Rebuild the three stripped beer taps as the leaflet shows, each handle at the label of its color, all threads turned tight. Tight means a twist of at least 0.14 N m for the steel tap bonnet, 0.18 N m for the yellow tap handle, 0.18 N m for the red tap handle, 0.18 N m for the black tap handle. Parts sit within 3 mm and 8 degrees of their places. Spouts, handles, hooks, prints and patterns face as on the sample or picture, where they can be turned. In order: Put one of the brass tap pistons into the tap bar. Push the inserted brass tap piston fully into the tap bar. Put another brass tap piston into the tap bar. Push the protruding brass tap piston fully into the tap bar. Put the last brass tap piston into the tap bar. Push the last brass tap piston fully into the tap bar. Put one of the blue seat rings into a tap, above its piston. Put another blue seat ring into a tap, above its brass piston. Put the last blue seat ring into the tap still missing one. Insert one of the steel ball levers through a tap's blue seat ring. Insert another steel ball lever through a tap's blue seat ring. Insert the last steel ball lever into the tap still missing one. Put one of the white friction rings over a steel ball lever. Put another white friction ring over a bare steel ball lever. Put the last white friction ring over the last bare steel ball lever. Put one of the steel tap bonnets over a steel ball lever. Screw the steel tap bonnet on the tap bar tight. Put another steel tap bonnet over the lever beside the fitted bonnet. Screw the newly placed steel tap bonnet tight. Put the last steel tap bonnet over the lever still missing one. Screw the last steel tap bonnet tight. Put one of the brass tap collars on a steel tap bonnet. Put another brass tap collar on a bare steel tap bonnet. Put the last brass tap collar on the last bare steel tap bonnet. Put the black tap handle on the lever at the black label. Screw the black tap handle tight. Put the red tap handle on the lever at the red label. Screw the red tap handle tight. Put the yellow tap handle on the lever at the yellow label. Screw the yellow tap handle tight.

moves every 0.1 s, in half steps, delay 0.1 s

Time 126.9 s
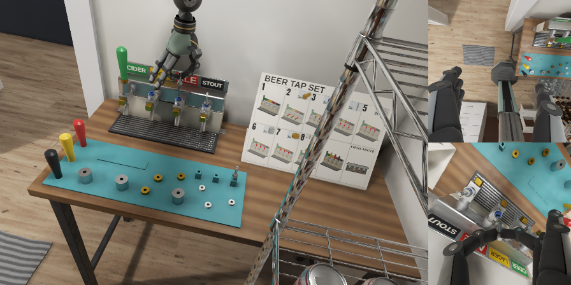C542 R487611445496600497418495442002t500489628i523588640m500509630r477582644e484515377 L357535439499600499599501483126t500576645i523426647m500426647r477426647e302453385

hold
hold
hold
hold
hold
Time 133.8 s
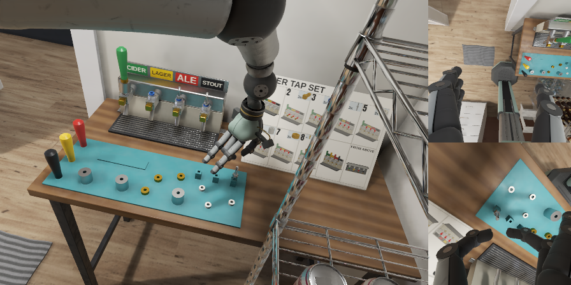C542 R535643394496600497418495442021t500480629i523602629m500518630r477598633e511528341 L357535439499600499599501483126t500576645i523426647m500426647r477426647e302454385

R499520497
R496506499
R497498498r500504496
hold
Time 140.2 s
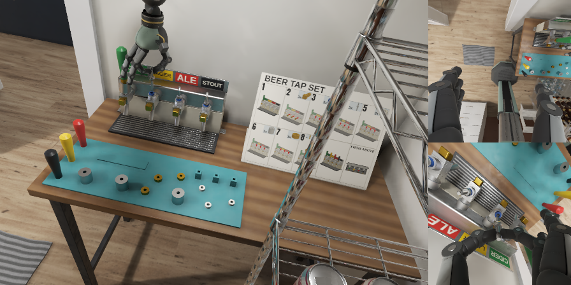C542 R464612449496600497418495442002t500487628i523578645m500507630r477579645e477515381 L357535439499600499599501483126t500576645i523426647m500426647r477426647e302453385

hold
hold
hold
hold
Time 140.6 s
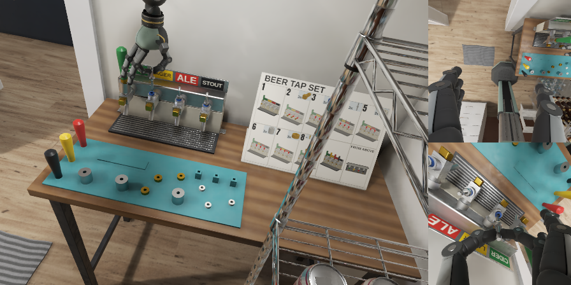C542 R465612449496600497418495442002t500487628i523578645m500507630r477579645e477516381 L356535439499600499599501483126t500576645i523426647m500426647r477426647e302453385

R499498494
hold
hold
hold
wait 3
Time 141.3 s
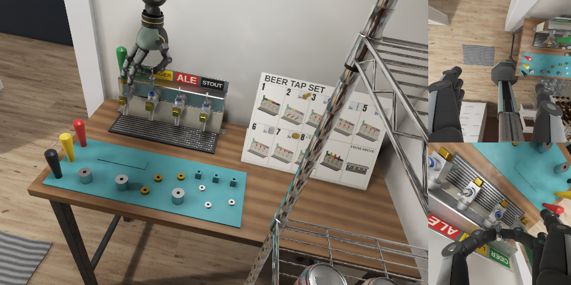C542 R465612449496600497418495442002t500487628i523578645m500507630r477579645e477516381 L356535439499600499599501483126t500576645i523426647m500426647r477426647e302453385

R498506496
R496514495
R496518495
R497516498
R498514499
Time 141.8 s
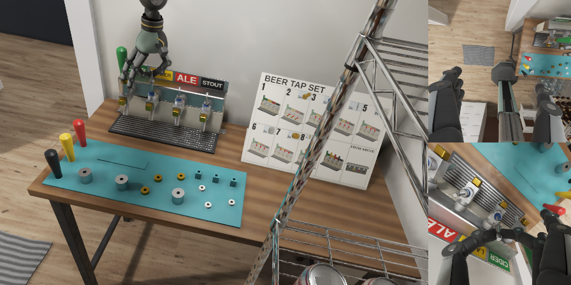C542 R464615449496600497418494442002t500487628i523578645m500507630r477579645e477517382 L356535439499600499599501483126t500576645i523426647m500426647r477426647e302453385

R499510497
R499504494
R499500494
hold
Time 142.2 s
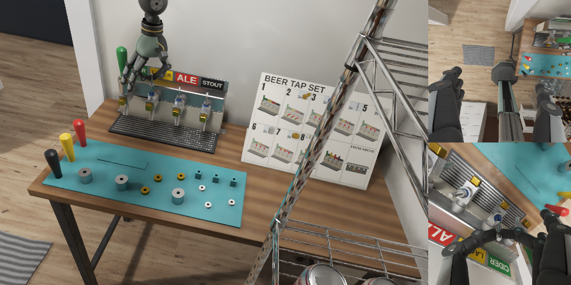C542 R464617449496600497418495442002t500487628i523578645m500507630r477579645e477519382 L356535439499600499599501483126t500576645i523426647m500426647r477426647e302453385

hold
hold
R498512499
R499524497
R498524496
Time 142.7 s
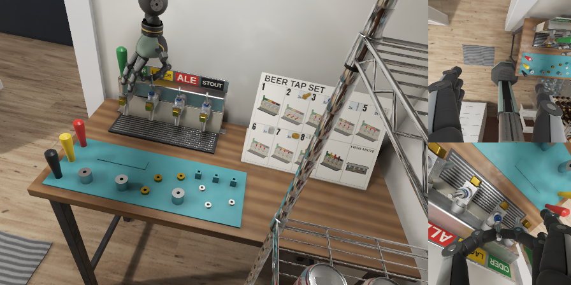C542 R464618449496600497418495442002t500487628i523578645m500507630r477579645e476520382 L356535439499600499599501483126t500576645i523426647m500426647r477426647e302453385

R499516497
R498512496
R498508496
R498504496
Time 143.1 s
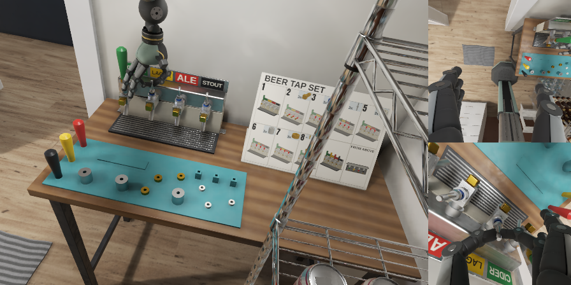C542 R464623449496600497418495442002t500487628i523578645m500507630r477579645e475522382 L357535439499600499599501483126t500576645i523426647m500426647r477426647e302453385

hold
hold
R499500497t500505498m500491495
Rt500502499m500497498
Rt500499500m500500501
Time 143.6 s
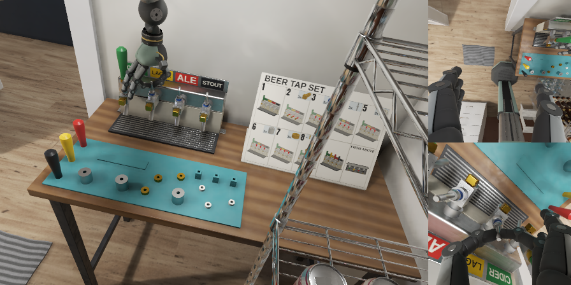C542 R464624449496600497418495442003t500487628i523578645m500508630r477579645e475523383 L356535439499600499599501483126t500576645i523426647m500426647r477426647e302453385

Rm500501500
Rt500499500
Rt500499500m500501500
Rt500497500m500503500
Rt500492501i500508496m500509500r500508496
Rt500489501i500514493m500512500r500513493
Rt500491501i500514492r500514492
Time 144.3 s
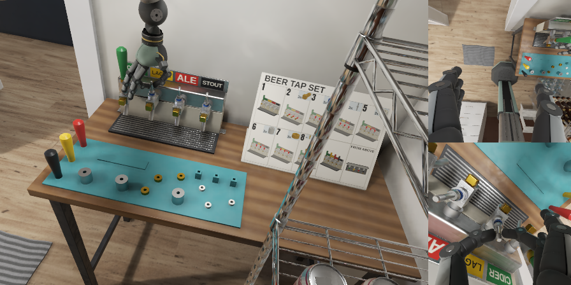C542 R464624449496600497418495442015t500482629i523581643m500514630r477582643e475523383 L357535439499600499599501483126t500576645i523426647m500426647r477426647e302453385

Rt500496500i500513491r500513491
Ri500512491r500511492
Rr500509494
Ri500506496r500506496
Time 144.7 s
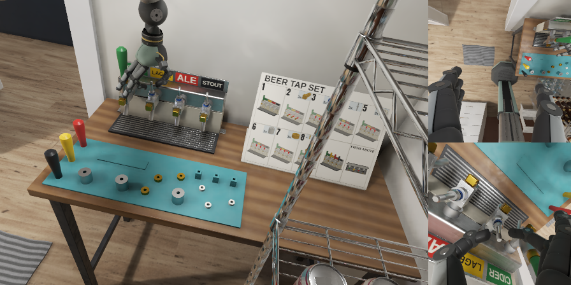C542 R464624449496600497418495442028t500476629i523596634m500522631r477596634e475523383 L356535439499600499599501483126t500576645i523426647m500426647r477426647e302453385

Ri500503498
Rr500501499
R498492496
R497472493
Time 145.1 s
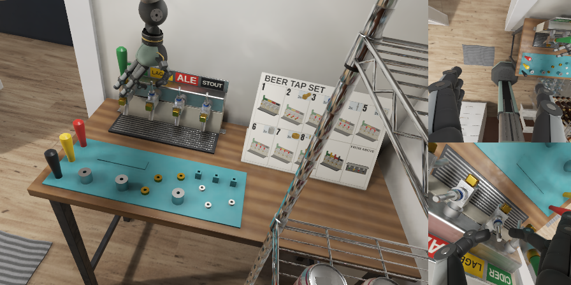C542 R464624449496600497418495442028t500476629i523602630m500522631r477602629e475523382 L356535439499600499599501483126t500576645i523426647m500426647r477426647e302453385

R497450486
R497436459
R494438431e562460455
R514462413e567472444
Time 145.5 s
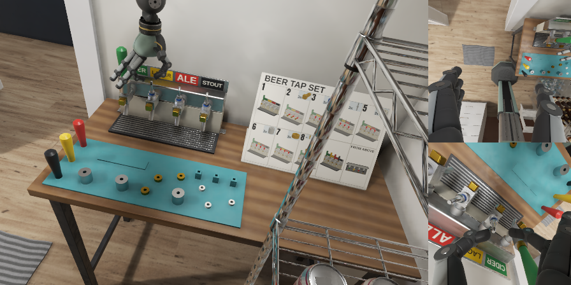C542 R464613443496600497418495442028t500476629i523602629m500522631r477603629e481517379 L356536439499600499599501483126t500576645i523426647m500426647r477426647e302453385

R533490406e566488439
R550516413
R557532423500500500500
R561542425499500497500
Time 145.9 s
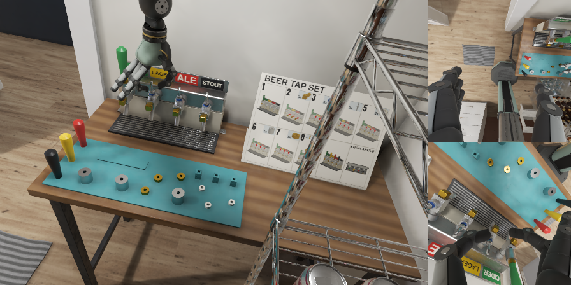C542 R472613424496600498418496442028t500476629i523602629m500522631r477603629e497513364 L357535439499600499599501483126t500576645i523426647m500426647r477426647e302453385

R561540425
R559540424501500498500
R561538425
R561538425
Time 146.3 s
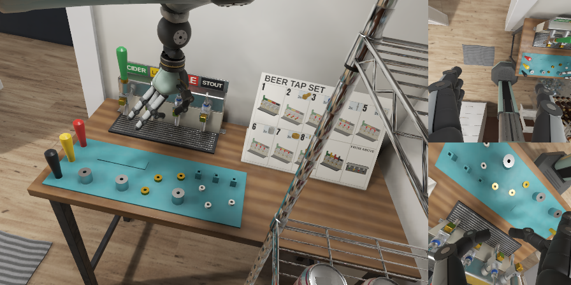C542 R487623407498600498418497442028t500476629i523602629m500522631r477603629e510518345 L357535439499600499599501483126t500576645i523426647m500426647r477426647e302453385

R562538424501500498500
R561538425
R558538426
R560538427501500498500
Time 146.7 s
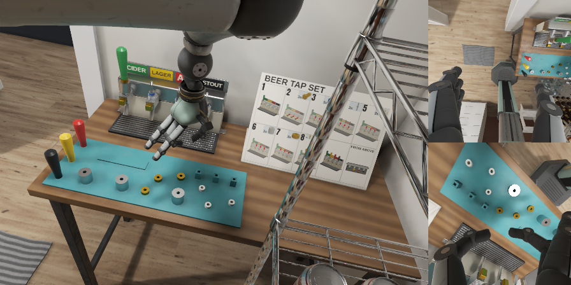C542 R501632390498600499418498442028t500476629i523602629m500522631r477603629e515522329 L357535439499600499599501483126t500576645i523426647m500426647r477426647e302453385

R561540425
R557548430501502498500
R550560437501502498500
R534572458501500498500
